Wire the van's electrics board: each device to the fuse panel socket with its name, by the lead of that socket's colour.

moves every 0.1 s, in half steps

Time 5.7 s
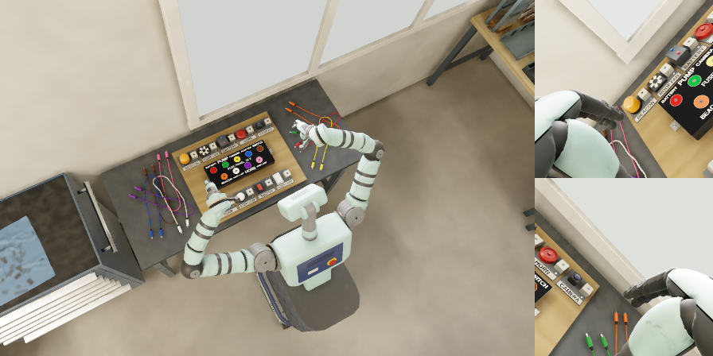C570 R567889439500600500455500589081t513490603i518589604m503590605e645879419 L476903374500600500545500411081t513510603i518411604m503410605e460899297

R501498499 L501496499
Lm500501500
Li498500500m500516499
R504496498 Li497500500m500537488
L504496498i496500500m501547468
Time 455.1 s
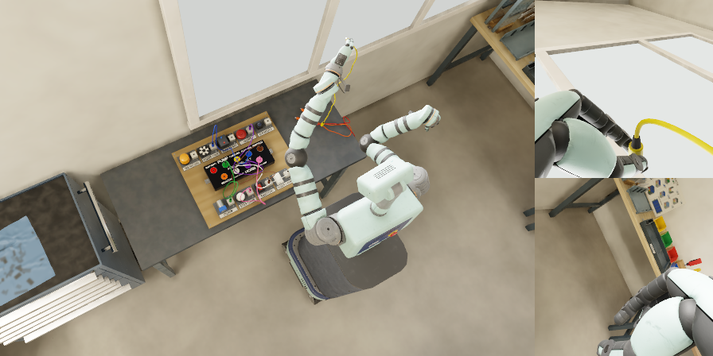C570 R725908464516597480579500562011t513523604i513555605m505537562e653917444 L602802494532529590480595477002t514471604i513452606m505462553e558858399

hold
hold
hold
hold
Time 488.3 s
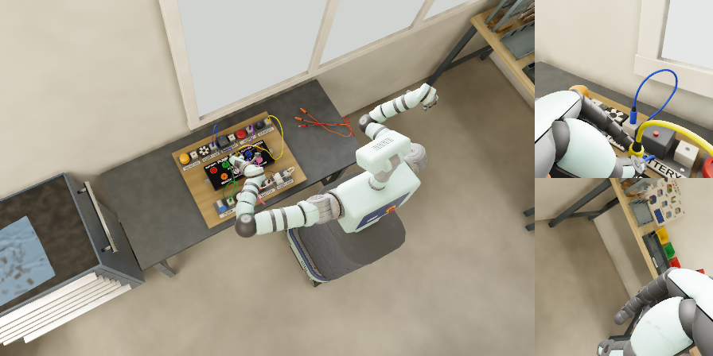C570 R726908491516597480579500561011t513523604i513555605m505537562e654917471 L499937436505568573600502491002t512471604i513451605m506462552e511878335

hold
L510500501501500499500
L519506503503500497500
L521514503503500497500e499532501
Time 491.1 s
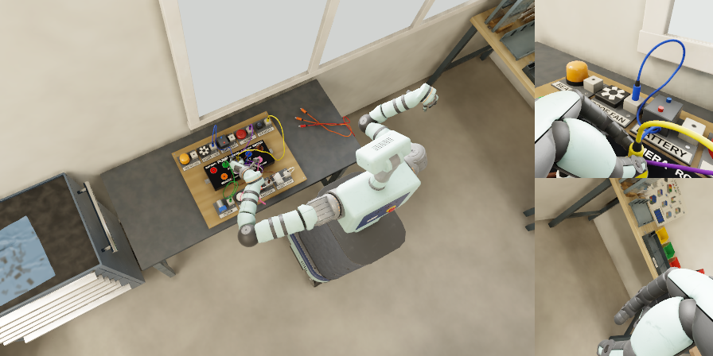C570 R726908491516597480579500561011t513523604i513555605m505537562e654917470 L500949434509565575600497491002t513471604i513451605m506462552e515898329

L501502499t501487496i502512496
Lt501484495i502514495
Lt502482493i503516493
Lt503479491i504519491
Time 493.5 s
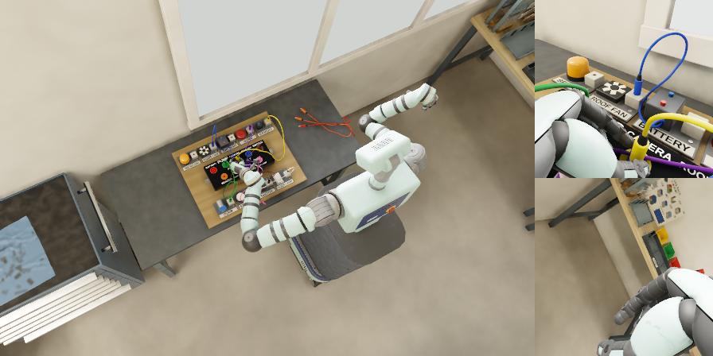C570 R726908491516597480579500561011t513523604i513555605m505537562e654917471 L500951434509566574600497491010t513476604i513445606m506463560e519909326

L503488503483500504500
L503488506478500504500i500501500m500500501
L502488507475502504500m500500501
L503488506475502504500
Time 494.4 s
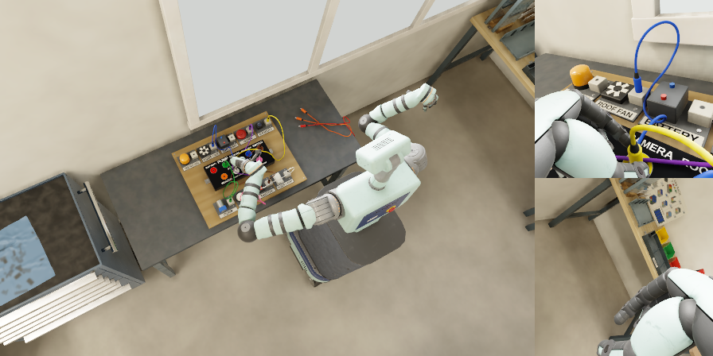C570 R726908491516597480579500561011t513523604i513555605m505537562e654917470 L500948435505583555600499491010t512477604i513445606m506463562e514904335

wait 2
L503498500
hold
L501498501
hold
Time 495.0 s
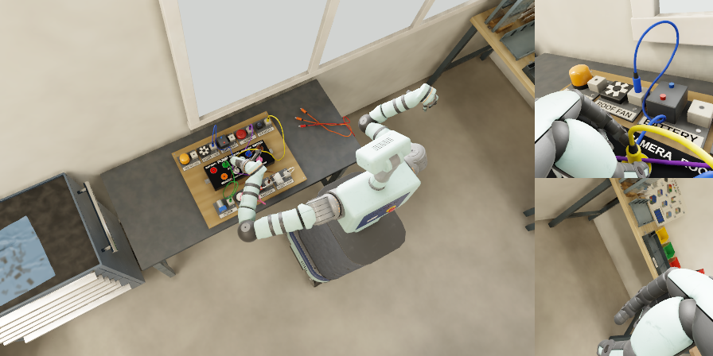C570 R726908491516597480579500561011t513523604i513555605m505537562e654917470 L500949436506583555600499491010t512477604i513445606m506463562e514904335

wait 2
L503496497t500496501i500506500
hold
Lt500496500i501507500
L501496499t500494500i501506500
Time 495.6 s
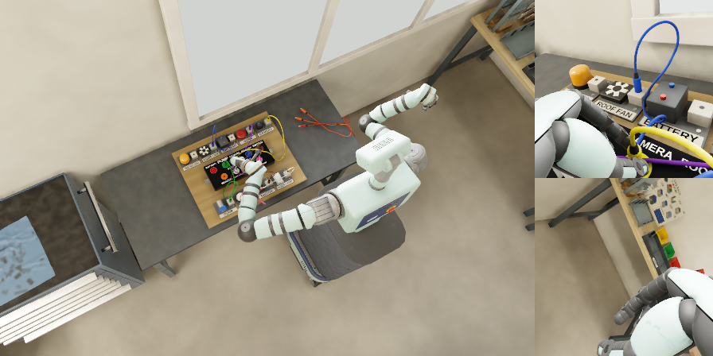C570 R726908491516597480579500561011t513523604i513555605m505537562e654917470 L500949435505583555600499491005t512473605i513449606m506463562e514904335

Lt500494499i500501499
Lt501490497i502511496
Lt502481493i504521492m500500498
Lt503475489i505527488m500500497
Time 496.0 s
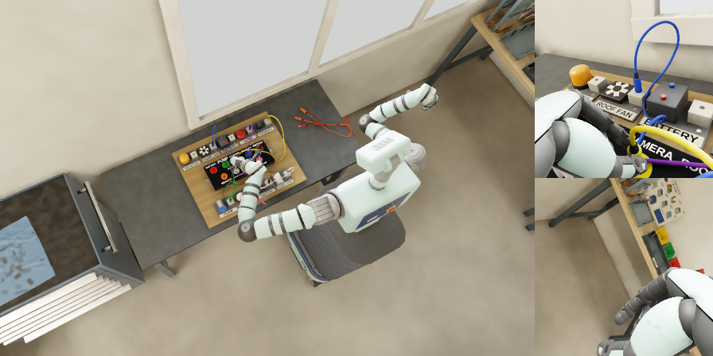C570 R726908491516597480579500561011t513523604i513555605m505537562e654917470 L500949435505583555600499491002t513471605i513451606m506463561e514904335

hold
Lm500500497
L504496498497500500500
L503498500485500502500m500500497
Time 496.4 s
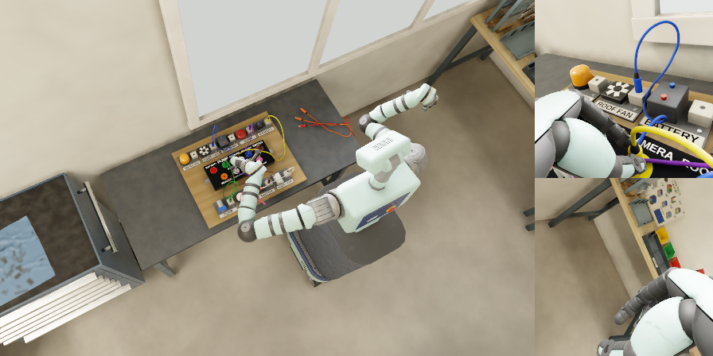C570 R726908491516597480579500561011t513523604i513555605m505537562e654917470 L500949435505584555600499491001t512471605i513452606m506463558e514904335

L500498503470500503500t502482493i503520492
L500498503463500502500t502488496i502514495m500500498
L500498503466500502500t502486495i502516494m500500498
L501502501480500501500t502483494i502519492m500500498
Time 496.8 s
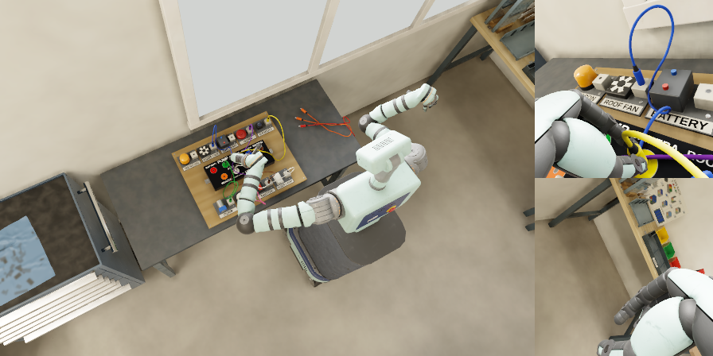C570 R726908491516597480579500561011t513523604i513555605m505537562e654917470 L500949435503594533600499491002t513471605i514452606m506463555e512903344

L501506499t502480493i503521491m500500498
L501510496497500500500t502478492i504523490
L503516494t502476490i505524488
L501520496t503475490i505525488
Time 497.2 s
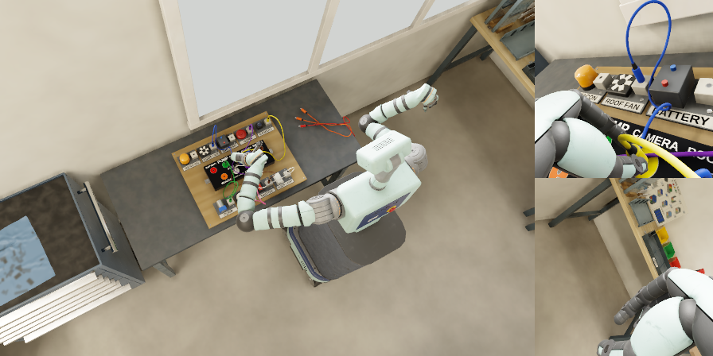C570 R727908491516597480579500561011t513523604i513555605m505537562e654917470 L500949435503595530600500491002t513472605i513452606m506463553e512904346

L501524496t503475489
L501528496
L501528499
L504516501t503484493i504518491
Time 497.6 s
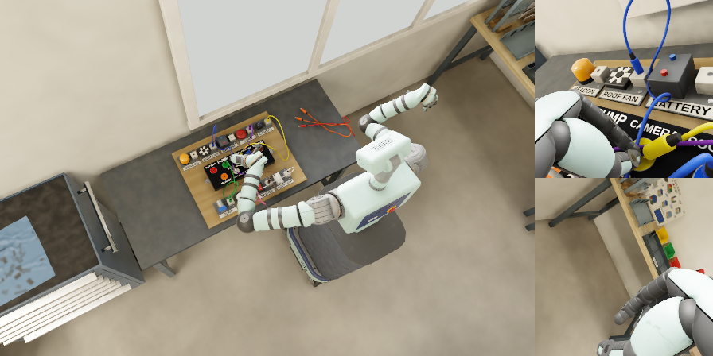C570 R726908491516597480579500561011t513523604i513555605m505537562e654917470 L500953435503595530600500491000t511465603i514459604m506463553e513906345

L506506500t504483492i504517490
hold
hold
hold
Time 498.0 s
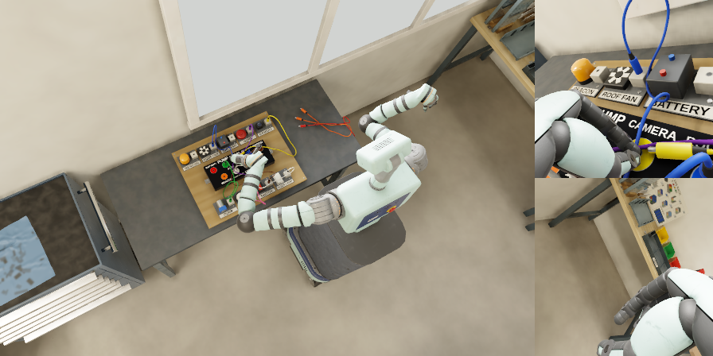C570 R726908491516597480579500561011t513523604i513555605m505537562e654917470 L500953435503595530600500491000t511464602i514459604m506463553e513906345

L504494496
L505480491
L502462489i504518491m500499499
L502450486
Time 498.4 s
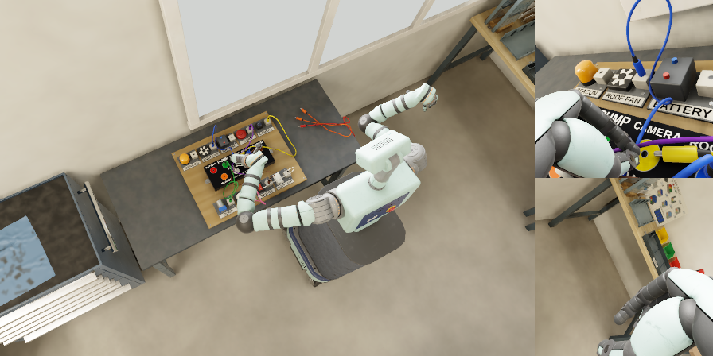C570 R726908491516597480579500561011t513523604i513555605m505537562e654917471 L500949434503595530600499491000t510464602i514459604m506462553e512903344

L501438484t503500502i500500501m499501510
L499428486499502501500i500501500
L501420490493508502500
L505416494489514501500t501496500i500501499
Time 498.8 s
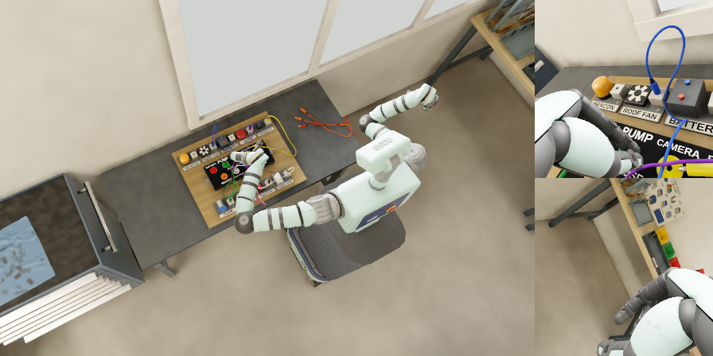C570 R726908491516597480579500561011t513523604i513555605m505537562e654917470 L500935431503596528599500489000t511466605i514457605m505464562e510893342

L523428505487514502500t502496499i501504499m500500499
L523460507492508500500m501500497
Lt502496498i501506498
Lm500500497
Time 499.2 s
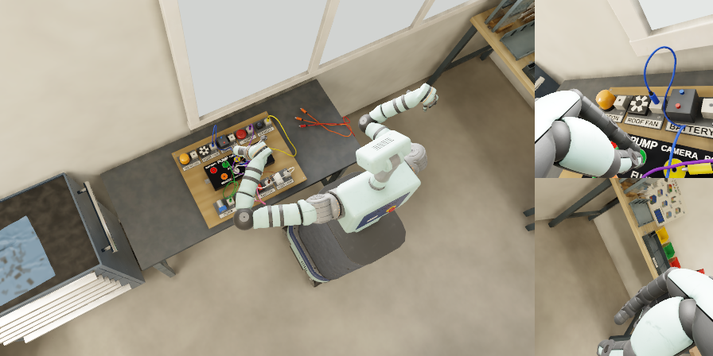C570 R726908491516597480579500561011t513523604i513555605m505537562e654917470 L503925431504598521598499482000t512465605i514457606m505463561e509888344

L503496497
L514492502499504501500t501498499i500502499m500500499
L532490510496510502500t501505500i499494501m500500502
L556486519494516500500t501511500i499488500m500500504
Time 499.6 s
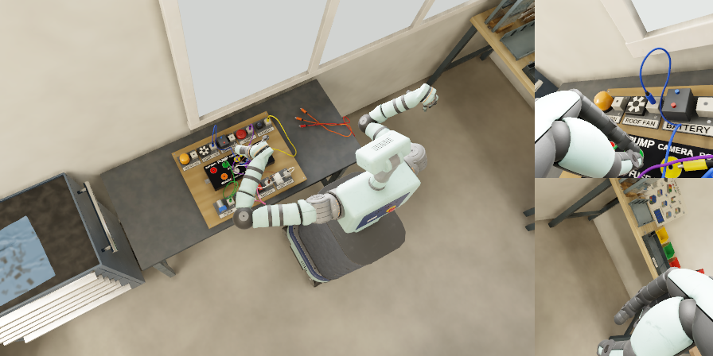C570 R726908491516597480579500561011t513523604i513555605m505537562e654917470 L506925432505598520598500479000t512467604i514456605m505464559e509888346

L579482526493522502500t501511500i499488500
L594486531492528503500
L601490532490530505500t500503500
L601498532490530505500
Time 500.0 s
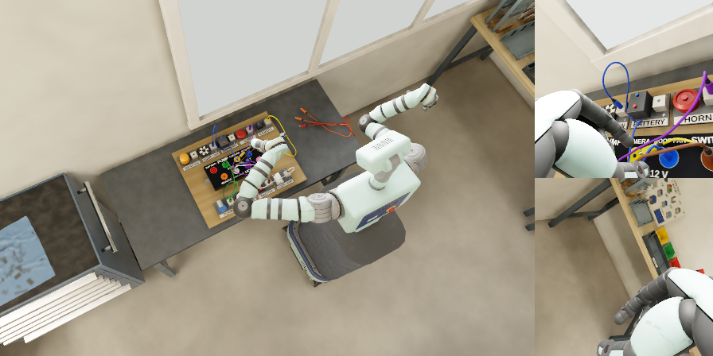C570 R726908491516597480579500561011t513523604i513555605m505537562e654917470 L525922438505599512592500460010t513477604i513445605m505463562e509890359

L601506532490530505500
L601512532492528503500e517524588
L601516532492528503500e524526589
L591518528493526505500e527522581
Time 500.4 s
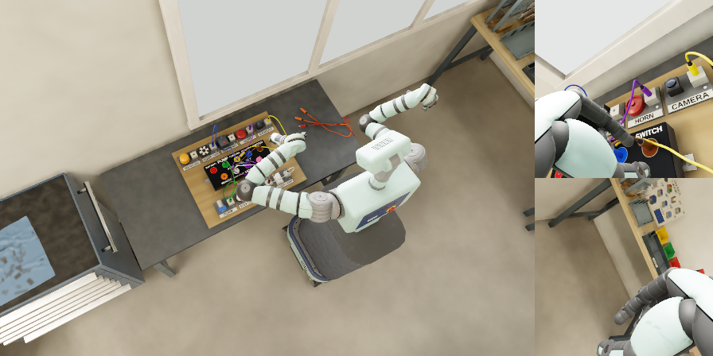C570 R726908491516597480579500561011t513523604i513555605m505537562e654917471 L548925446503600504580500441011t513477604i513444605m505463562e512894378

L578518525493524505500e529520569
L559514518494518503500
L540508509497512503500
L521502503500506500500
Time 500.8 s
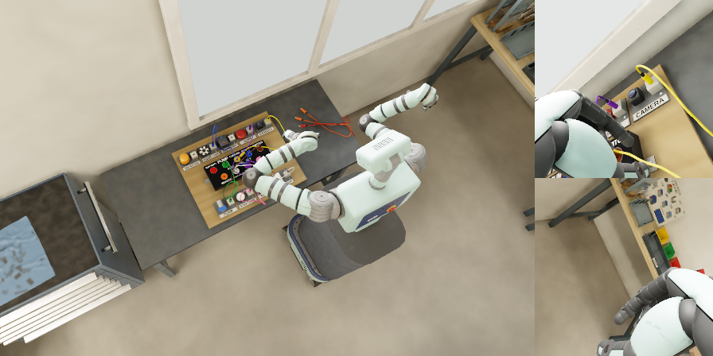C570 R726908491516597480579500561011t513523604i513555605m505537562e654917471 L561929450499600500571500430011t513477604i513444605m505463562e518896390

hold
hold
L500498497500500500500
hold
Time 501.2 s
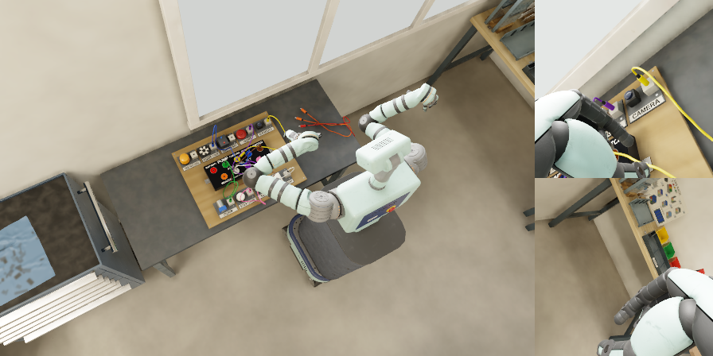C570 R726908491516597480579500561011t513523604i513555605m505537562e654917471 L562929450500600500571500429011t513477604i513444605m505463562e518896391

L499500499500504500500
L492510500500512500500
L483522498500522500500
L473534497500534500500
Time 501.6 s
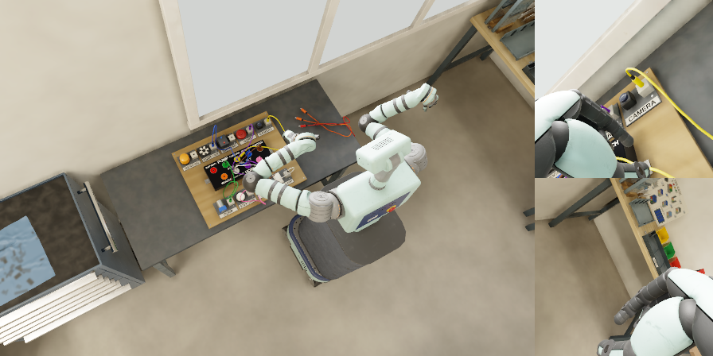C570 R726908491516597480579500561011t513523604i513555605m505537562e654917471 L560932450500600500564500423011t513477604i513444605m505463562e517903386

L466542499500544500500
L466544499500548500500
L469544499501548501500
L472546501501546501500
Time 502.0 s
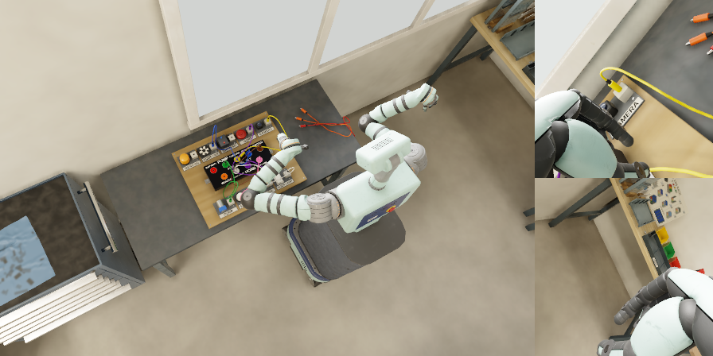C570 R726908491516597480579500561011t513523604i513555605m505537562e654917471 L553941451501600499538499408011t513477604i513444605m505463562e516913370

L476546500501542501500
L483544501501534501500
L490536499500522500500
L496526499
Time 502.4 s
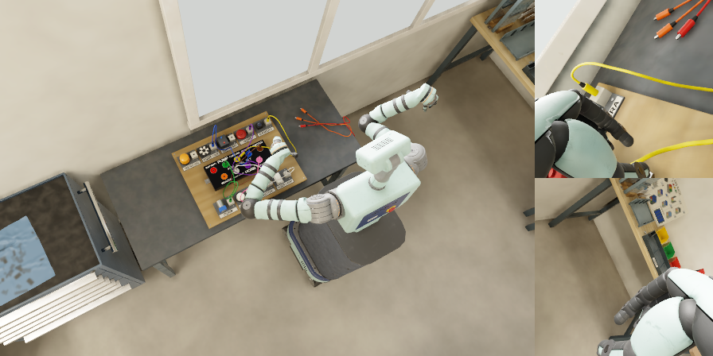C570 R726908491516597480579500561011t513523604i513555605m505537562e654917471 L548952451499600500511500401011t513477604i513444605m505463562e516916362

L501516499e510518495
L504508498
L501504499
hold
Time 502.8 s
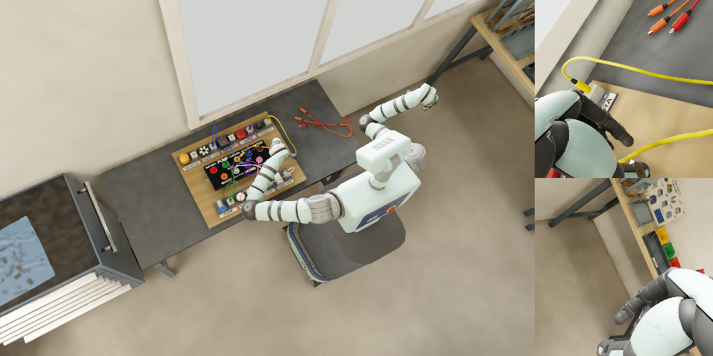C570 R726908491516597480579500561011t513523604i513555605m505537562e654917470 L547956451500600499509499400011t513477604i513444605m505463562e518919361

hold
hold
Lt500496500i500504500
Li500505500
Lt500496500i500505500
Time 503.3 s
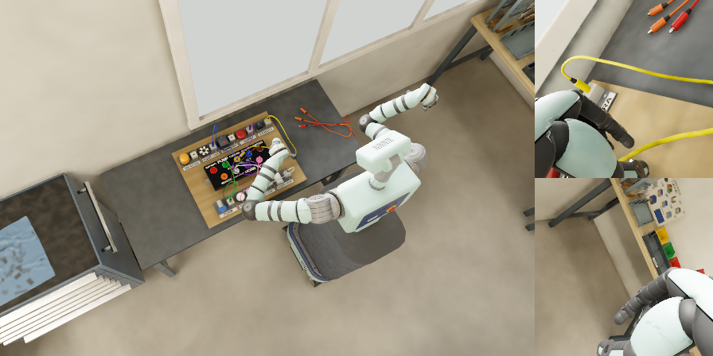C570 R726908491516597480579500561011t513523604i513555605m505537562e654917470 L547956451500600499509499400007t513475604i513447605m505463562e518919361

Lt500496500i500505500
Li501505500
Lt500497500i501506500
Lt500497500i501506500
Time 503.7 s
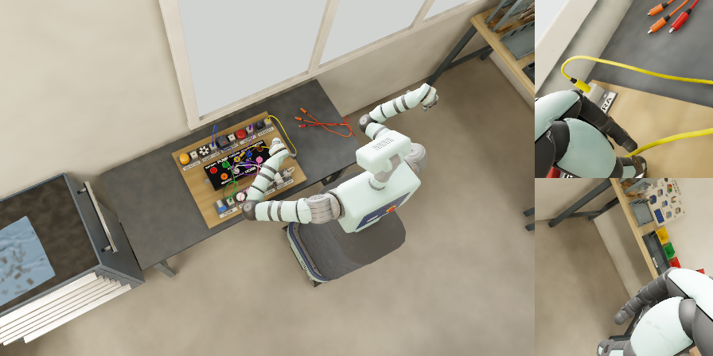C570 R726908491516597480579500561011t513523604i513555605m505537562e654917470 L547956451500600499509499400000t513471604i514453606m505463562e518919361

Lt500496500i501505499
Lt500496500i501506498
Lt500495500i501506498
Lt500495500i500505499
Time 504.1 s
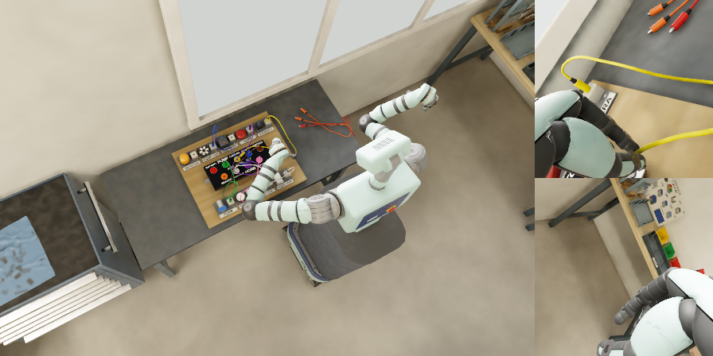C570 R726908491516597480579500561011t513523604i513555605m505537562e654917470 L547956451500600499509499400000t513468605i514456606m505463562e518919361

Lt500494500
Lt500494498
Lt501488496i502513496m500500498
Lt502483493i504518492m500500497
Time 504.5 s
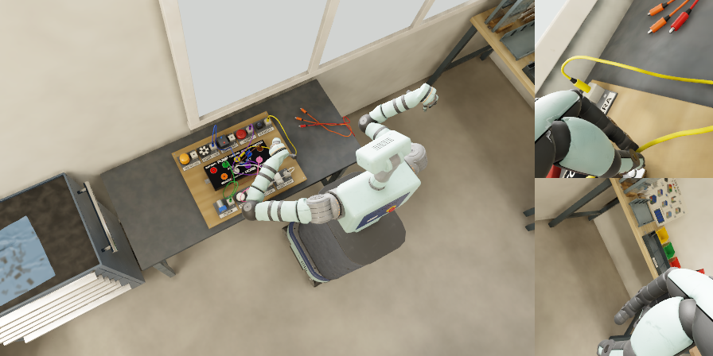C570 R726908491516597480579500561011t513523604i513555605m505537562e654917470 L547956451500600499509499400000t512467605i514456606m505463561e518919361

hold
Li503516493m500500497
Li503515494
Lm500500497
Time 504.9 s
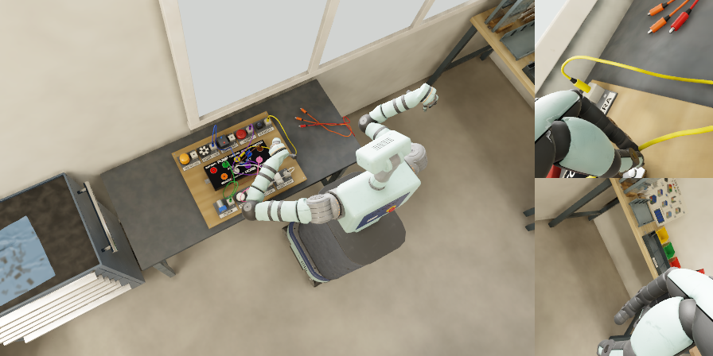C570 R726908491516597480579500561011t513523604i513555605m505537562e654917470 L547956451500600499509499400000t513466605i514458605m505463558e518919361

hold
L503496500m500500497
L507492504
L512486508m500500498
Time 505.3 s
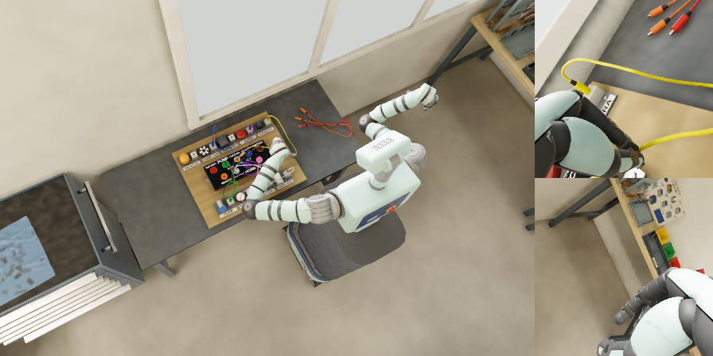C570 R726908491516597480579500561011t513523604i513555605m505537562e654917470 L548955452500600499509499400000t513466605i514458605m505463555e518919362

L516482515m500499498
L522476520
L527466527
L530456527m500500499
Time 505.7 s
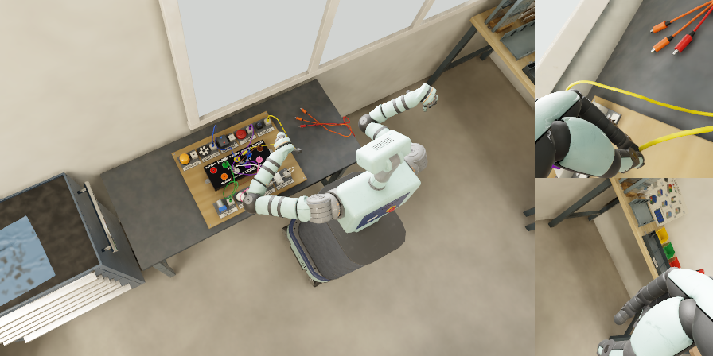C570 R726908491516597480579500561011t513523604i513555605m505537562e654917470 L553949457500600499509499400000t513466605i514458605m505462553e519918369

L530450527501498499500
L528444523
L525440517
L522436515
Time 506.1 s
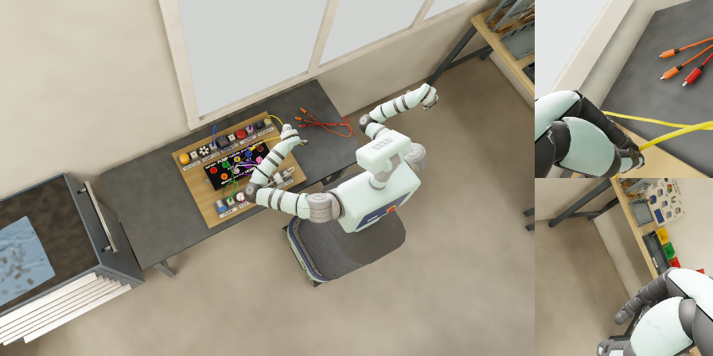C570 R726908491516597480579500561011t513523604i513555605m505537562e654917470 L559937462500600500509500400000t513466605i514458605m505462553e519913379

L519436512500498500500
L519436509
L520434505
L520434502
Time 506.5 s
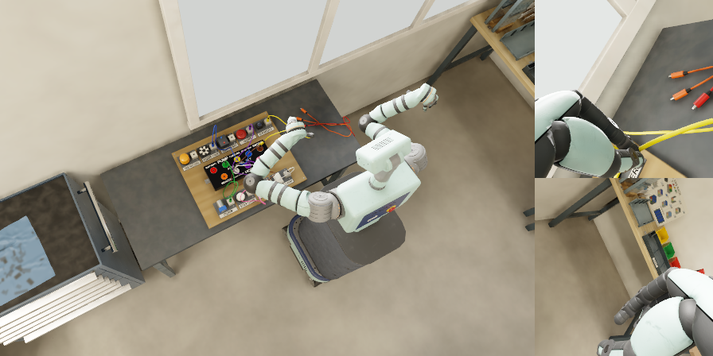C570 R726908491516597480579500561011t513523604i513555605m505537562e654917470 L563923464500600500510500401000t513466605i514458605m505462553e519904387

L520436502501498501500
L521436500
L528438496e506460529
L535444491
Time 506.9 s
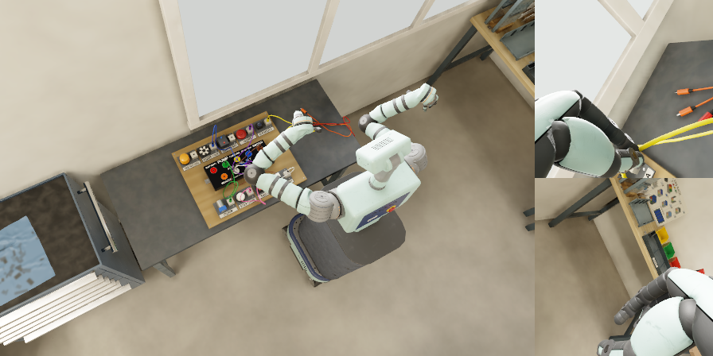C570 R726908491516597480579500561011t513523604i513555605m505537562e654917470 L569910464500600500511500401000t513466605i514458605m505462553e519894393

L543450488500498500500
L547456486
L547468484
L543476482
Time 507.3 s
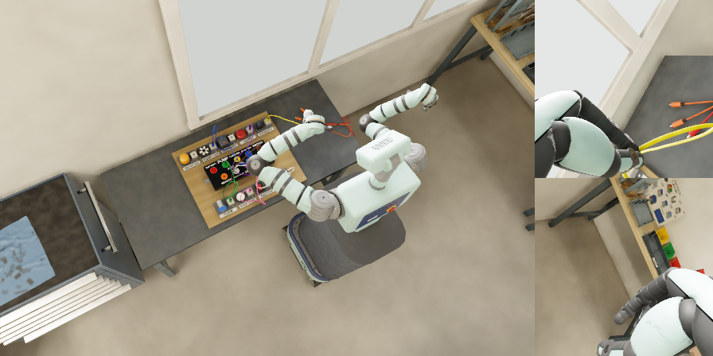C570 R726908491516597480579500561011t513523604i513555605m505537562e654917470 L579902461499600501512501401000t513466605i514458605m505462553e521883400

L533484487
L521490492500498497500
hold
hold
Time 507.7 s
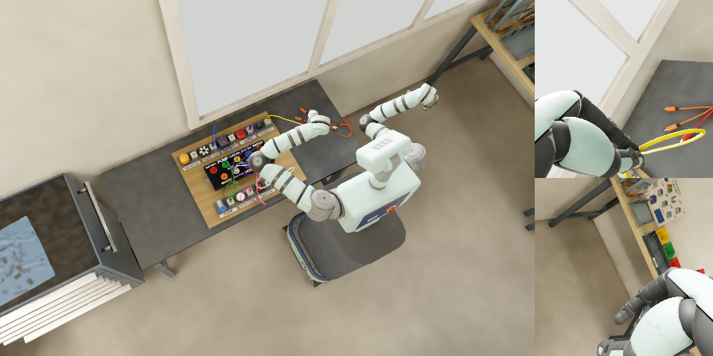C570 R726908491516597480579500561011t513523604i513555605m505537562e654917470 L582901460500600500513500401000t513466605i514458605m505462553e523880402

hold
hold
hold
hold
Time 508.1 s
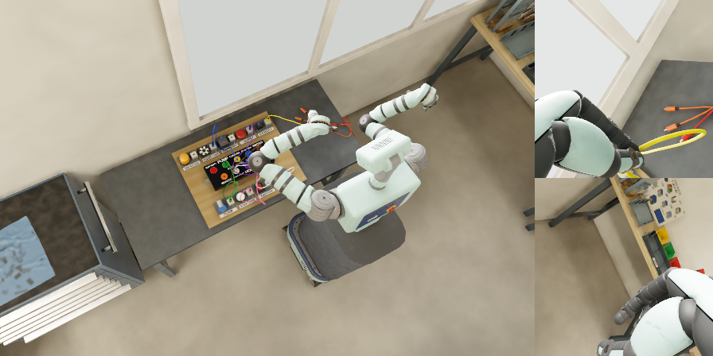C570 R726908491516597480579500561011t513523604i513555605m505537562e654917470 L582901460501600500513500401000t513466605i514458605m505462553e523880402

L500498497
hold
hold
hold
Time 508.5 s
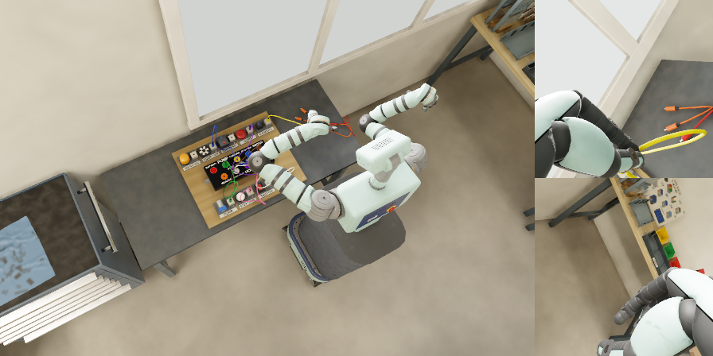C570 R726908491516597480579500561011t513523604i513555605m505537562e654917470 L582901460501600500513500401000t513466605i514458605m505462553e523880402

hold
hold
hold
hold
